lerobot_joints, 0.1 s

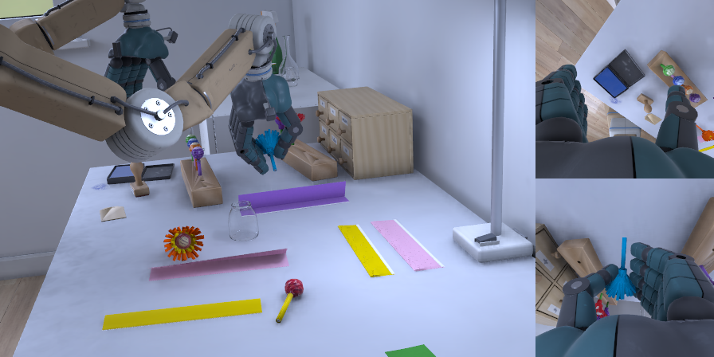R joints 50 28 68 35 -97 -130, 720 -311 72, 28 16 -95, -71 70 -9, 19, tips 0 -24 179, 43 21 183, 14 21 183, -14 21 183, -43 21 183. L joints 80 -3 42 12 -113 116, 678 -5 161, 0 0 -100, 0 -100 0, 156, tips 0 97 180, 43 -93 183, 14 -93 183, -14 -93 183, -43 -93 183. Torso joints 397. Camera -381 -1169 428, 75 59 -29, 60 -80 -8
{"right_j1.pos": 50.4, "right_j2.pos": 27.8, "right_j3.pos": 67.6, "right_j4.pos": 34.6, "right_j5.pos": -97.2, "right_j6.pos": -129.7, "right_grip.pos": 12, "right_thumb_x.pos": 0.0, "right_thumb_y.pos": -24.1, "right_thumb_z.pos": 179.2, "right_index_x.pos": 42.7, "right_index_y.pos": 20.6, "right_index_z.pos": 183.0, "right_middle_x.pos": 14.2, "right_middle_y.pos": 20.6, "right_middle_z.pos": 183.0, "right_ring_x.pos": -14.2, "right_ring_y.pos": 20.6, "right_ring_z.pos": 183.0, "right_little_x.pos": -42.7, "right_little_y.pos": 20.6, "right_little_z.pos": 183.0, "left_j1.pos": 80.1, "left_j2.pos": -3.0, "left_j3.pos": 42.1, "left_j4.pos": 12.4, "left_j5.pos": -112.8, "left_j6.pos": 116.2, "left_grip.pos": 100, "left_thumb_x.pos": 0.0, "left_thumb_y.pos": 96.6, "left_thumb_z.pos": 180.2, "left_index_x.pos": 42.7, "left_index_y.pos": -93.4, "left_index_z.pos": 183.4, "left_middle_x.pos": 14.2, "left_middle_y.pos": -93.4, "left_middle_z.pos": 183.4, "left_ring_x.pos": -14.2, "left_ring_y.pos": -93.4, "left_ring_z.pos": 183.4, "left_little_x.pos": -42.7, "left_little_y.pos": -93.4, "left_little_z.pos": 183.4, "t1.pos": 397.0}

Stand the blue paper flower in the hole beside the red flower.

{"right_j1.pos": 48.0, "right_j2.pos": 29.4, "right_j3.pos": 70.7, "right_j4.pos": 38.6, "right_j5.pos": -94.4, "right_j6.pos": -127.2, "right_grip.pos": 10, "right_thumb_x.pos": 0.0, "right_thumb_y.pos": -22.0, "right_thumb_z.pos": 178.8, "right_index_x.pos": 42.7, "right_index_y.pos": 20.0, "right_index_z.pos": 182.7, "right_middle_x.pos": 14.2, "right_middle_y.pos": 20.0, "right_middle_z.pos": 182.7, "right_ring_x.pos": -14.2, "right_ring_y.pos": 20.0, "right_ring_z.pos": 182.7, "right_little_x.pos": -42.7, "right_little_y.pos": 20.0, "right_little_z.pos": 182.7, "left_j1.pos": 80.1, "left_j2.pos": -3.0, "left_j3.pos": 42.1, "left_j4.pos": 12.4, "left_j5.pos": -112.7, "left_j6.pos": 116.2, "left_grip.pos": 100, "left_thumb_x.pos": 0.0, "left_thumb_y.pos": 96.6, "left_thumb_z.pos": 180.2, "left_index_x.pos": 42.7, "left_index_y.pos": -93.4, "left_index_z.pos": 183.4, "left_middle_x.pos": 14.2, "left_middle_y.pos": -93.4, "left_middle_z.pos": 183.4, "left_ring_x.pos": -14.2, "left_ring_y.pos": -93.4, "left_ring_z.pos": 183.4, "left_little_x.pos": -42.7, "left_little_y.pos": -93.4, "left_little_z.pos": 183.4, "t1.pos": 397.0}
